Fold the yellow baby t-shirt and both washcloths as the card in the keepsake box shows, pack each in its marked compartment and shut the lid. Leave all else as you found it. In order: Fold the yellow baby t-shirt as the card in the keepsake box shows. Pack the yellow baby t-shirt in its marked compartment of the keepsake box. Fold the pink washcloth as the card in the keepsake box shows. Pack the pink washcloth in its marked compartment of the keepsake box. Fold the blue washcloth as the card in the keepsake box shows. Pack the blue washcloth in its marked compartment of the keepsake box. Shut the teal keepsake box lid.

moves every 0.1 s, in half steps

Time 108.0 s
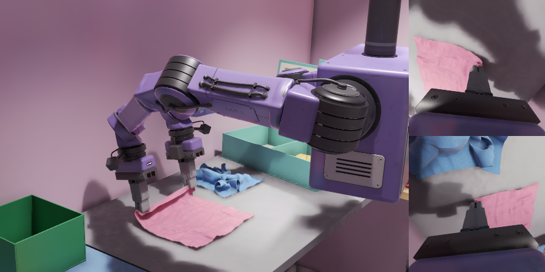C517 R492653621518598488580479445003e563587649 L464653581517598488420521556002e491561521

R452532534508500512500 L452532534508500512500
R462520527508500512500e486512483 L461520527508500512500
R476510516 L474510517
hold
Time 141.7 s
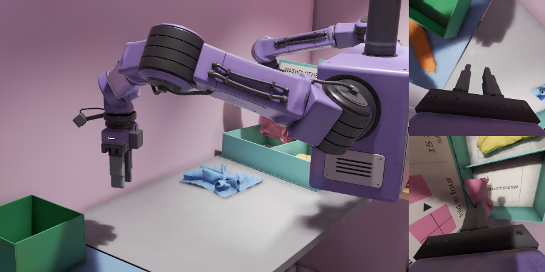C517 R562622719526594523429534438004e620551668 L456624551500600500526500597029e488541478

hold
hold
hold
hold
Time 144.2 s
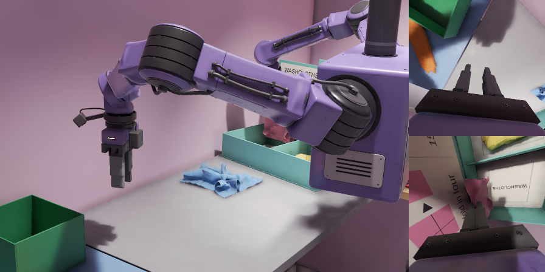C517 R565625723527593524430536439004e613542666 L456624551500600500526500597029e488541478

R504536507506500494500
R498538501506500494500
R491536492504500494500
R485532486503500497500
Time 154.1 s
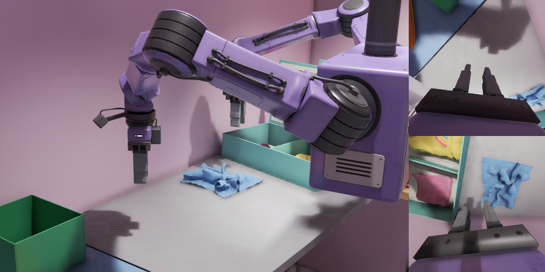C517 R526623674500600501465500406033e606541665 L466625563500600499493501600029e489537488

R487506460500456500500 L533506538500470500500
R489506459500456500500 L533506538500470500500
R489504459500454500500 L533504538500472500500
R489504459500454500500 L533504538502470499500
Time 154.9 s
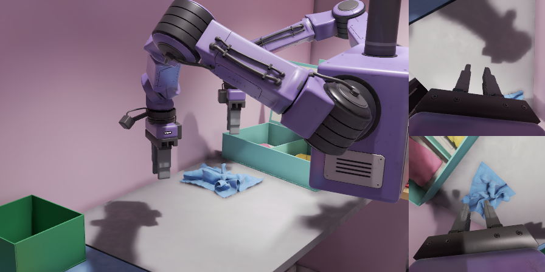C517 R522625661500600500516500401033e602542665 L477627575500600500460501592029e492534502

R490506461500456500500 L533506538500470500500
R489506459500454500500 L533506538500470500500
R487506460500454500500 L533506538500470500500
R487506460500454500497 L533506538500472500500
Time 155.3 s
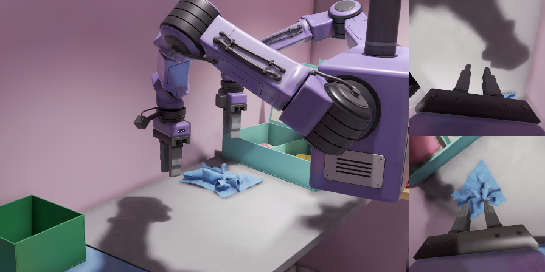C517 R521626654500600500541500409033e599542665 L482628582500600499445501583029e495533509

R487504460500456500500 L533506538502472499500
R489506459500456500497e481508500 L533506538502470499500
R489506459500456500500e481510500 L533506538500470500500
R489506459500454500500 L533506538500470500500
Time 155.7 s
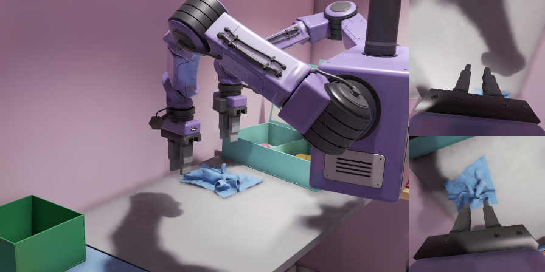C517 R519627648500600501560500420030e596543664 L487629587500600500433500574029e498532516

R487506460500454500500 L533506538500470500500
R488506462500456500500 L531504538500470500500
R487504460500456500500 L533506538500470500500
R490504461500458500500 L531504536502472499500
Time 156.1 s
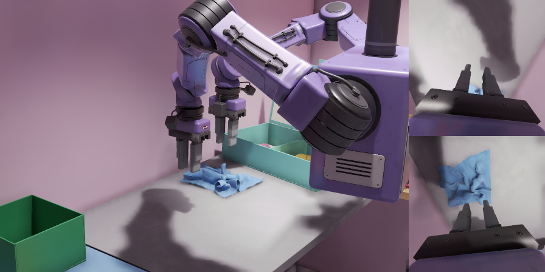C517 R517628642500600501579500438030e592543664 L492630594500600499421501561029e502532523

R491504467500462500500 L527504531502476499500e515506527
R494504475498472501500 L520502523502482499500
R495502485498482501500 L513502515500488500500
L506502506
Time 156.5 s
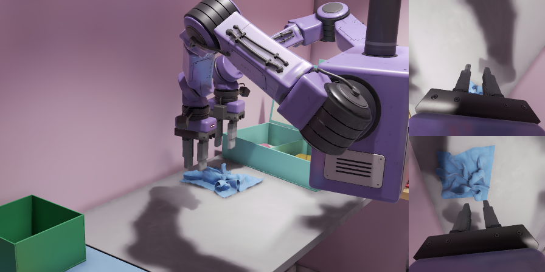C517 R516628637500600500589500455030e590544663 L496631599500600500414500551029e505533527

R499500496500498500500
hold
hold
hold
B500500495
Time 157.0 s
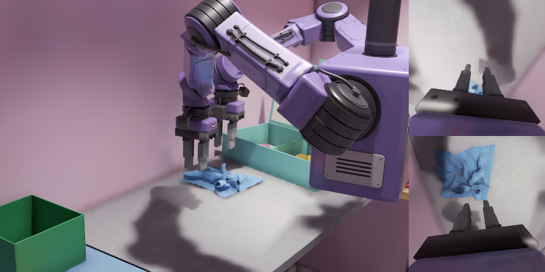C517 R516628637500600500589500455030e590544663 L496631599500600500414500551029e505533527

B500500481
R501500502 L503500501 B500500462
R503500503 B500500446
R506500504 B500500440
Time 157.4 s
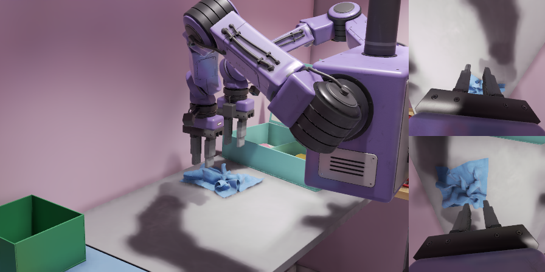C517 R525628644500600500585500447030e602544663 L503631608500600500419500559029e505533536

L503498503 B500500443
B500500456
B500500474
hold
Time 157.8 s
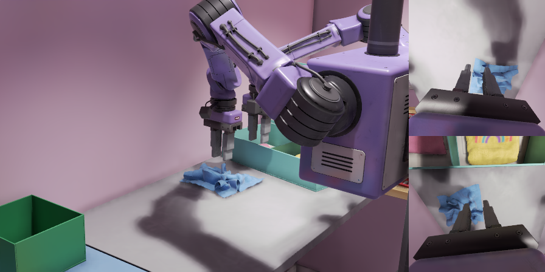C517 R541628653500600500577500436030e619544662 L514631620500600500427500569029e506533549

R495500497 L494500496
hold
hold
hold
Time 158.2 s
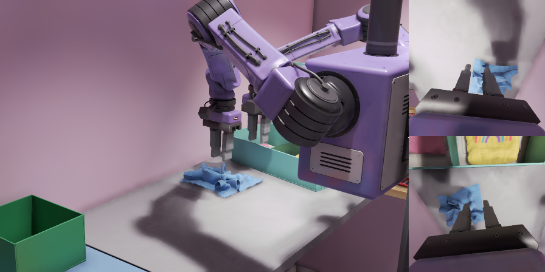C517 R541628653500600500577500436030e619544662 L513631620500600500427500569029e505533548

hold
R502512499 L504510507
R504528499 L508524512
R506548500 L515540520501498502500
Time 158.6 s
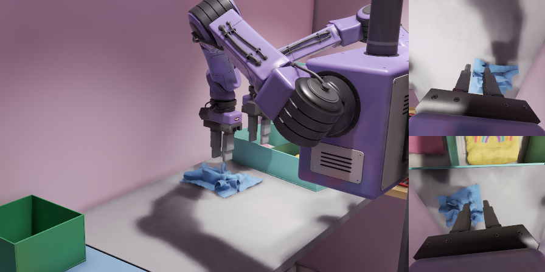C517 R541629653500600500577500436030e618544662 L514631620500600500427500569029e506534549

R507562502501502502500 L519552525
R507570502 L519560527
R507574502e488534508 L518566524503498501500
R504574501501502502500e488536508 L514568518503498501500
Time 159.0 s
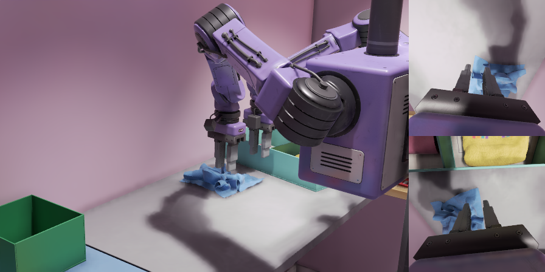C517 R542639653500600500576501435030e616548663 L516640624499600500427500568029e509540555

R504574499e485536507 L510570511
R502574499e480534504 L507570508e500554519
R502572499e480532502 L504570507e492558515
R500560500e482528502 L501560504e491552511
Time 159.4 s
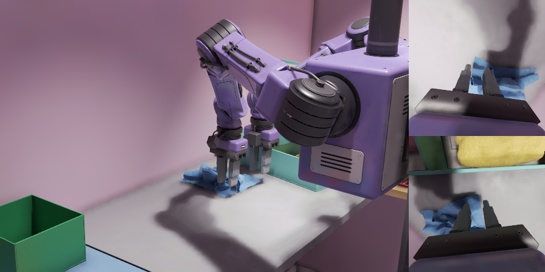C517 R542653653499600501576501435030e613554664 L518653627499600500426499567029e509549559

R499546498 L501546502e496538508
R500526500 L500528500
hold
hold
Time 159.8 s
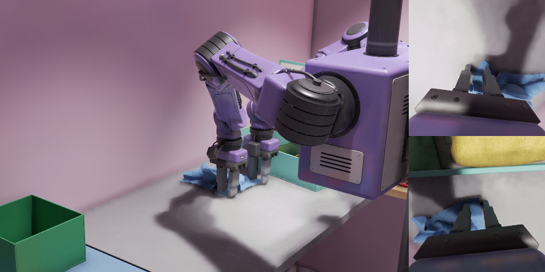C517 R542659653499600501576501435030e612557664 L518659627499600501426499567029e509554560

hold
hold
R500502500 L500502500
R500504500 L500504500
R500508500 L500506500
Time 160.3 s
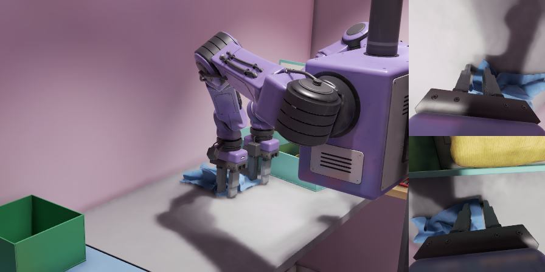C517 R542660653499600501576501435030e612557664 L518660627499600501426499567029e509555560

R500508500 L500506500
R500508500 L500506500
R500508500
hold
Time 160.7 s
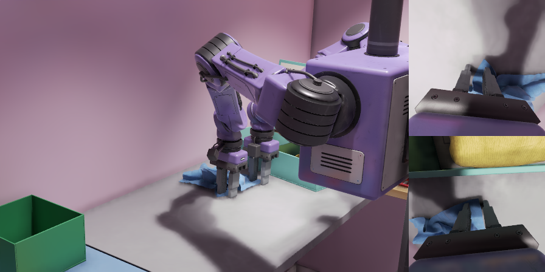C517 R542660653499600501576502435030e611558664 L518660627499600501426498567029e509555560

R500508500500500500500 L500504500
hold
hold
hold
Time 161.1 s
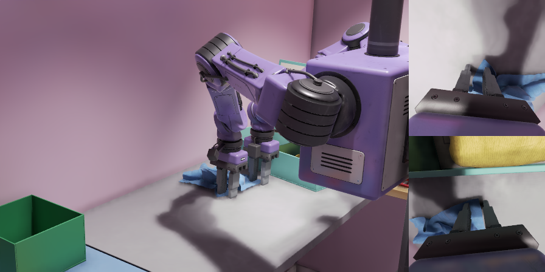C517 R542661653498600502576502435030e611558664 L518660627499600501426498567030e509555560

R500508500499500498495 L500504500500500500495
hold
R499506498
R501506497498500501500 L500506500
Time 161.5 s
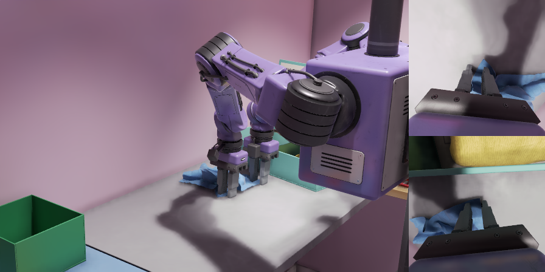C517 R542661653499600502576502435025e611558664 L518660627498600502426498567025e509555560

R499506498498500501494 L500506500498500501495
hold
R502506499 L499504498
hold
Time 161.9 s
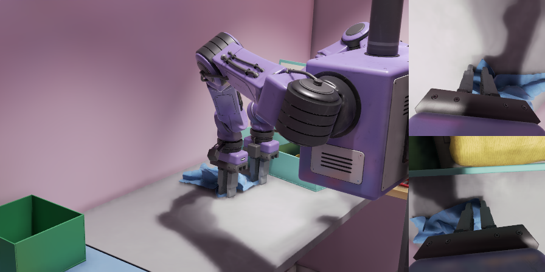C517 R542660653498600502576503435019e611558664 L518660627498600502426497567020e509555560

R502508499497500499495 L499506498497500499495
hold
R502506499 L501506497497500499497
hold
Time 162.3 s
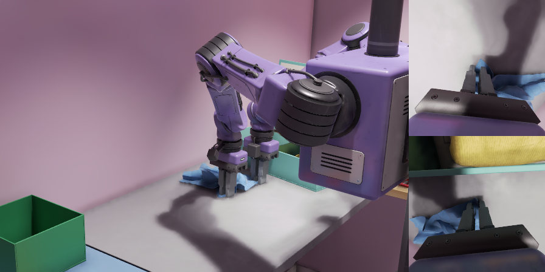C517 R542660653498600501576502435015e611558664 L518660627498600502426498567012e509555560

R502506499499500498495 L502506499497500499497
R502508499
hold
hold
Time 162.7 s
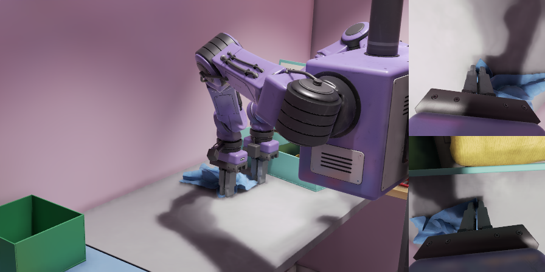C517 R542660653498600502576502435010e611558664 L518660627498600501426498567009e509555560

R502506499498500501495 L501506497500500500495
R502506499498500501495
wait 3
R502508499
hold
hold
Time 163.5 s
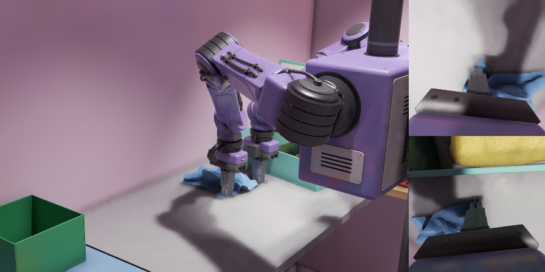C517 R542660653498600502576503435003e611558664 L518660627498600502426497567000e509555560

R502506499
hold
hold
R502508499
hold
hold
R502506499
hold
hold
R502508499
hold
hold
R502506499
hold
hold
R502508499
hold
hold
R502506499
hold
hold
R502508499
hold
hold
R502506499
hold
hold
R502508499
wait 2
R502506499
hold
R502508499
hold
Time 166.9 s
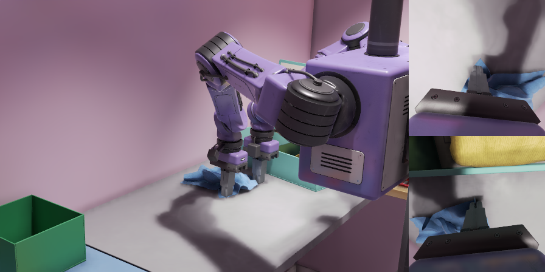C517 R542660653498600502576503435003e611557664 L518660627498600502426497567000e509555560

hold
R502506499
hold
hold
R502508499
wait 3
R502506499
hold
hold
R502508499
hold
hold
L500500500497502499500
L500500500495504497500
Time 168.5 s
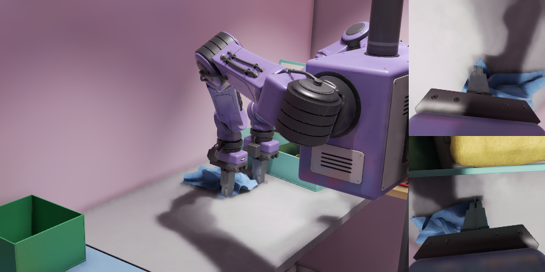C517 R542660653498600502576503435003e611557664 L518660627498600502426498567000e509555560

L500498500495506497500
L500496500494510496509
L500496500497514497500
L498496501497518499513
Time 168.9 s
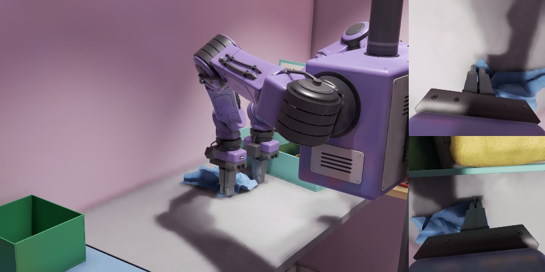C517 R542660653498600502576503435003e611557664 L518660627500600499430501572016e509556560

L499498503498520501500
L499500503500522500508
L499502503500522500500
L498502501500522500504
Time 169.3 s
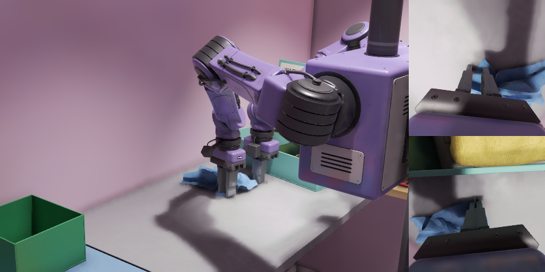C517 R542660653498600502576503435003e611557664 L518659627500600499438501579023e508557560

L498500501500520500500
L499500503500516500500
hold
hold
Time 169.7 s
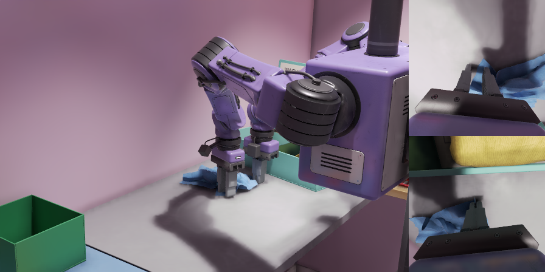C517 R542660653498600502576503435003e611557664 L518659627500600499447501585027e508557559

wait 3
L500502500497500499500
L498502501497500497500
L498502501494500496500
L498502501494500496500
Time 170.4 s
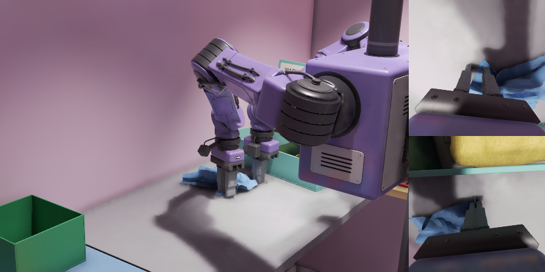C517 R542660653498600502576503435003e611557664 L518660627501600497447503585027e507558560

hold
hold
L500502500499500498500
hold
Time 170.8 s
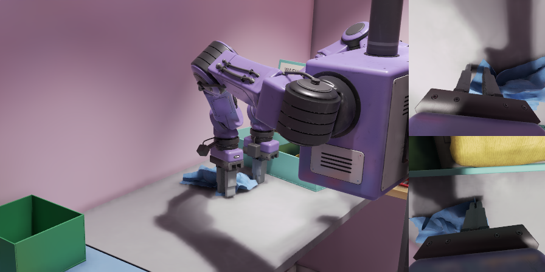C517 R542660653498600502576503435003e611557664 L518660627503600496447505585027e507559560

hold
hold
hold
hold
L499502503
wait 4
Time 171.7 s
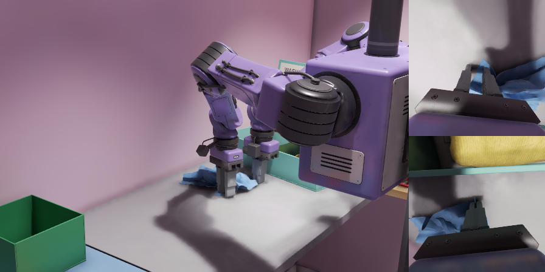C517 R542660653498600502576503435003e611557664 L518660627503600496447505585027e507560560

L500504500
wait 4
L501504497
L504504492
L507504489
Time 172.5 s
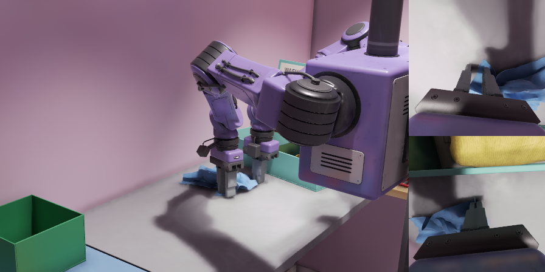C517 R542660653498600502576503435003e611557664 L518660627503600496447505585028e507559560

L508504487
L510504484
L509502482
L509502482
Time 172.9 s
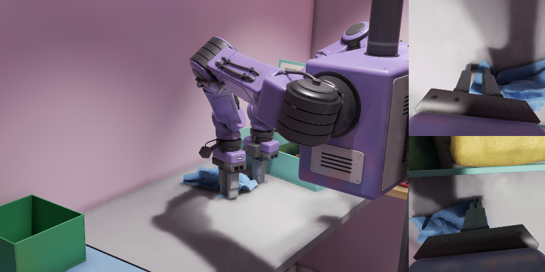C517 R542660653498600502576503435003e611557664 L520660624503600496447505585028e507557559

L510502484
L510504484
L510502484
L510502484
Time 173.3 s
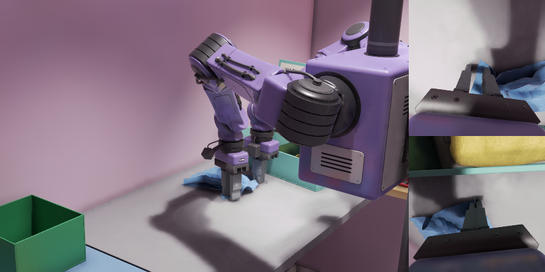C517 R542660653498600502576503435003e611557664 L521660622503600496447505585028e506555558

L510502484
L508504487
hold
hold
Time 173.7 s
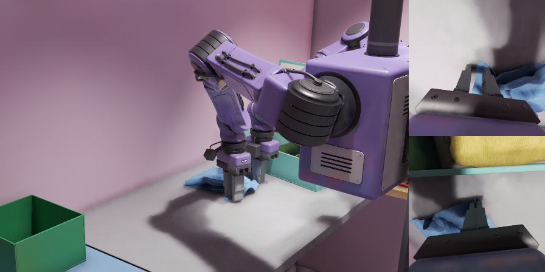C517 R542660653498600502576503435003e611557664 L522660620503600496447505585028e506553558

hold
hold
L500496500501500502500
L499494498503498503500
L500490500506498504500
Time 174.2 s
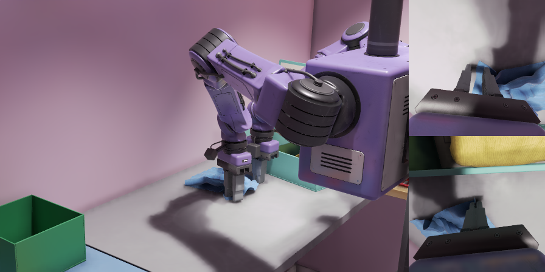C517 R542660653498600502576503435003e611557664 L523659620502600497446503584027e506552558

L499492503506498504500
L496494508
L495498510
L490500516
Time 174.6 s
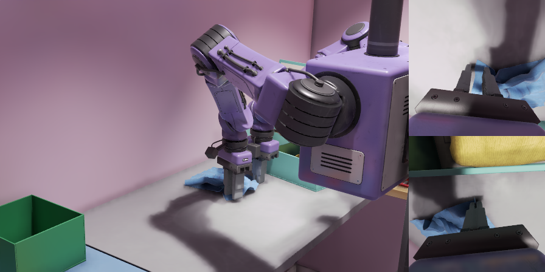C517 R542660653498600502576503435003e611557664 L522658620500600499446501584027e507550558

L487502519
L487502519
L488502516
L494502513
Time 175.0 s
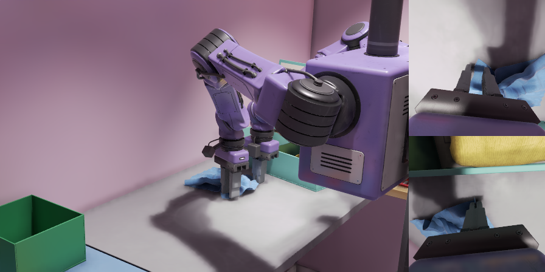C517 R542660653498600502576503435003e611557664 L520659623500600499446501584027e507553558

hold
hold
hold
L497500503503500501497
L496500506505502503490
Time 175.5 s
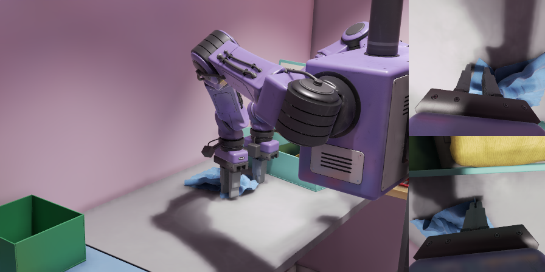C517 R542660653498600502576503435003e611557664 L520659624500600500446500584026e507553559

L494500508508502506500
L494500508511502507500
L496502508
L497504505506500504500
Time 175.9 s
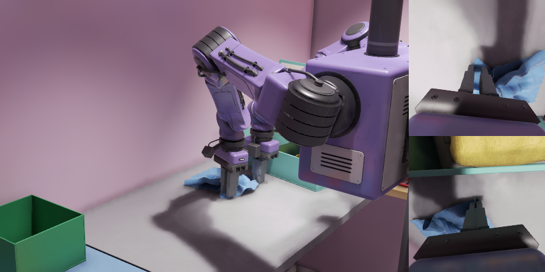C517 R542660653498600502576503435003e611557664 L519659625497600505447494585017e508551558

L499508503503500501500
hold
L500506500
hold
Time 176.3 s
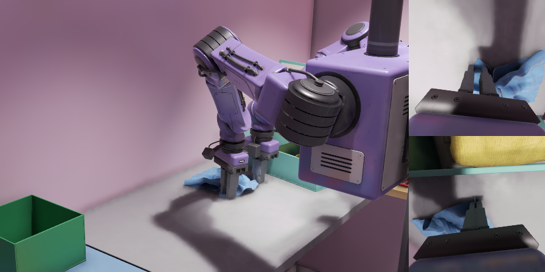C517 R542660653498600502576503435003e611557664 L519660625496600506447493584017e508552559

hold
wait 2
L499502503
L499504503
L499506503
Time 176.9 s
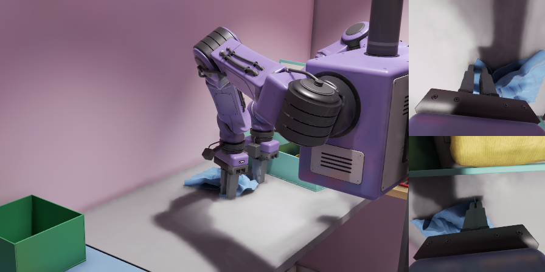C517 R542660653498600502576503435003e611557664 L519660625496600506447493584017e508552559

L500506500500500500497
L500506500
L500506500
hold
L500506500500500500506
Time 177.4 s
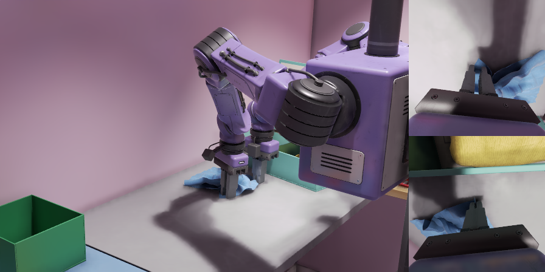C517 R542660653498600502576503435003e611557664 L519660626496600506447493584015e508552559

L498506501
L497506503500500500506
L497506503
L497506505498500501505
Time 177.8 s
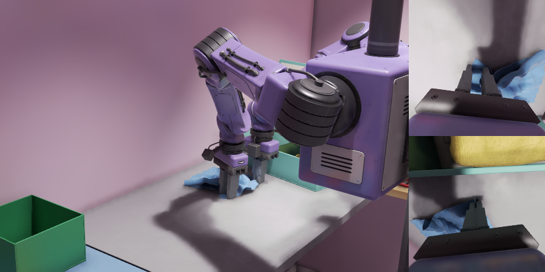C517 R542660653498600502576503435003e611557664 L519660626496600506447492584024e508552559

L496506506
L496506506
L496506506
hold
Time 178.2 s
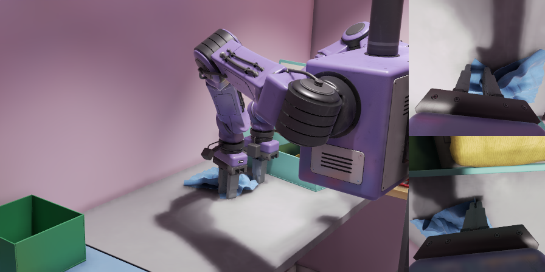C517 R542660653498600502576503435003e611557664 L518660627496600506447493584029e508553559

hold
hold
L499506503499500498500
L499506503497500497500
L498508501492500496500
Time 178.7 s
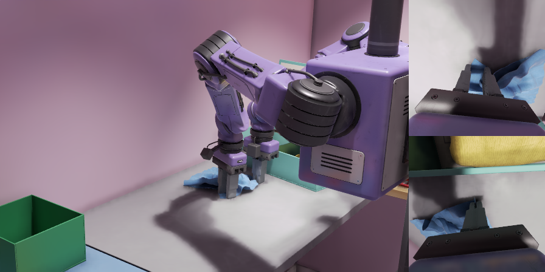C517 R542660653498600502576503435003e611557664 L518660627497600505447494584029e508554559

L498508501490500495500
L498506501492500494500
hold
L500508500497500499495
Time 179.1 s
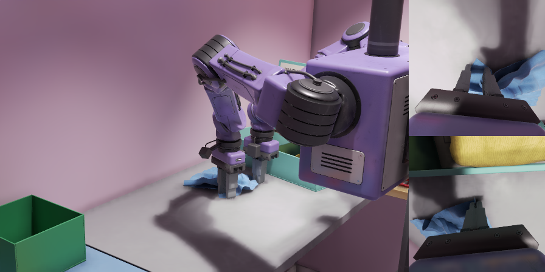C517 R542660653498600502576503435003e611557664 L518660627500600501447499585027e508556559

hold
L500508500
hold
L500508500497500499495
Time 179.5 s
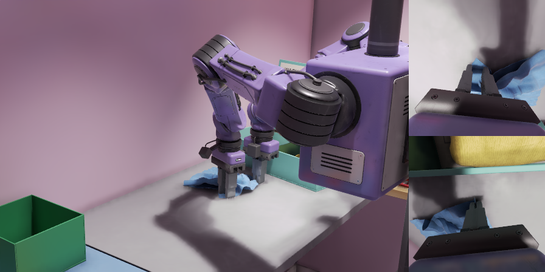C517 R542660653498600502576503435003e611557664 L518660627499600501446498584019e508556559

hold
L501506497
hold
L501508497498500501495
